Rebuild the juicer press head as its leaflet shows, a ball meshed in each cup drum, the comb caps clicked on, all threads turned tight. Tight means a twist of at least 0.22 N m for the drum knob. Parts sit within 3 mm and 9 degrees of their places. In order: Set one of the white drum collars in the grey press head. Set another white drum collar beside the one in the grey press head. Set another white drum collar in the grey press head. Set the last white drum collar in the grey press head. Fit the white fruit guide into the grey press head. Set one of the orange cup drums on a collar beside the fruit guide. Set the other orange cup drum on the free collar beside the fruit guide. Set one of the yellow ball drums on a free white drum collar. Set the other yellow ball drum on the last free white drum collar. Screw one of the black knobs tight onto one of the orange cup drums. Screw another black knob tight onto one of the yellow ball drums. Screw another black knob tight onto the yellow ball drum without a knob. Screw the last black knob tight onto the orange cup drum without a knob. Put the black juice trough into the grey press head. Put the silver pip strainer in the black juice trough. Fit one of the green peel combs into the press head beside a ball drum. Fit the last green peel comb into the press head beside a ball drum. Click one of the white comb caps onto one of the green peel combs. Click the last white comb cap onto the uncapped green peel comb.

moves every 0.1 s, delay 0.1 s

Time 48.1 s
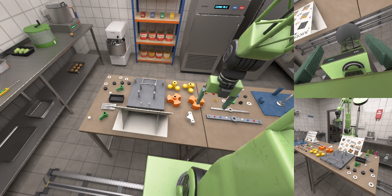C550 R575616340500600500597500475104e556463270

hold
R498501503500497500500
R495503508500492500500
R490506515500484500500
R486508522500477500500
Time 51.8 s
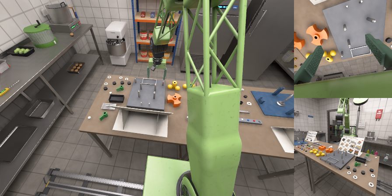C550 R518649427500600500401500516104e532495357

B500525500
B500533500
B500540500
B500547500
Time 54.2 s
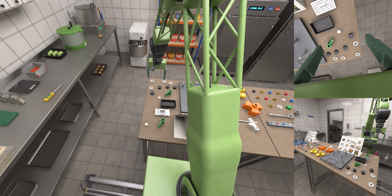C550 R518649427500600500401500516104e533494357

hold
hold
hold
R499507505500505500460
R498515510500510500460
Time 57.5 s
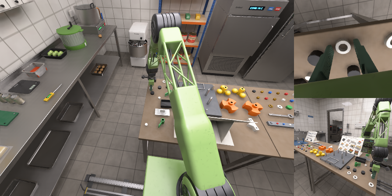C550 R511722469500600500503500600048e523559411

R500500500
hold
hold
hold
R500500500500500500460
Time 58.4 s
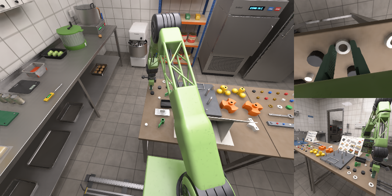C550 R511722469500600500503500600033e523559411

hold
R500495500
R500487500
R506478496
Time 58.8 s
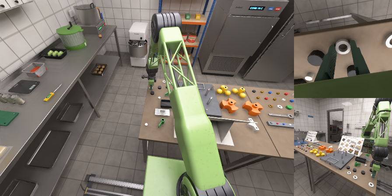C550 R511720469500600500503500600032e523559411

R517470490
R529468484
R538471479
R543477476
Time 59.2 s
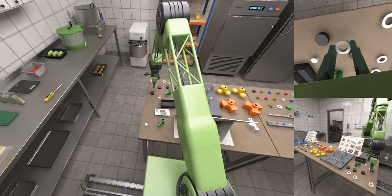C550 R520708464500600501503499600032e528548406

R546480474
R547481474
R547483473
R547485473
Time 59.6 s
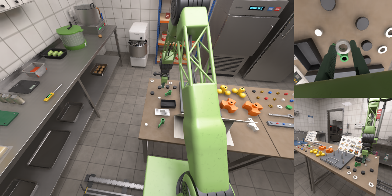C550 R540700453499600501503499600032e542535400

R548486473
R548488473
R548489473
R548489473
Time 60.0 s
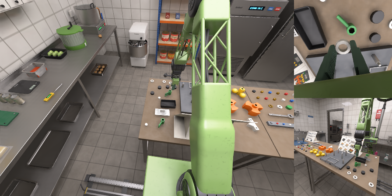C550 R560694442499600501503499600032e556527393

R549489473
R549491472
R549492473
R546494474
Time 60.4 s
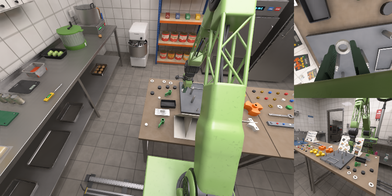C550 R581690430499600501503499600032e572520387

R543496476
R535498480
R524501486
R513503493
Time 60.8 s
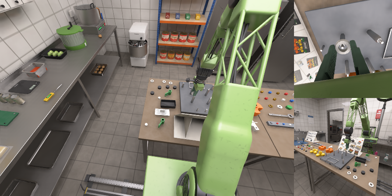C550 R598688420499600500503500600032e586517381

hold
R501500499
hold
hold
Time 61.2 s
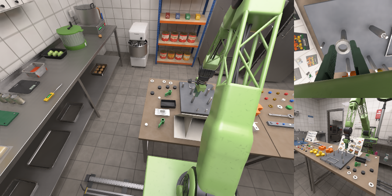C550 R600689419500600500503500600032e589517380

R500506501
R500512502499500500500
R500515502
R500515501
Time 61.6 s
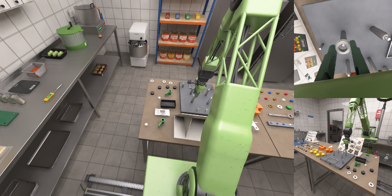C550 R600692419500600499503501600032e589519382

R500515500
R500517500
R500522500
R500529500
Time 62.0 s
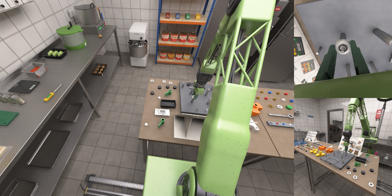C550 R600698420500600499503501600032e590524386

R500531500
R500528500
R500520500
R500514500
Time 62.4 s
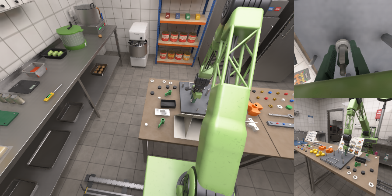C550 R600710420500600499503501600032e592535394

R500507500
hold
hold
hold
R500500500500500500516
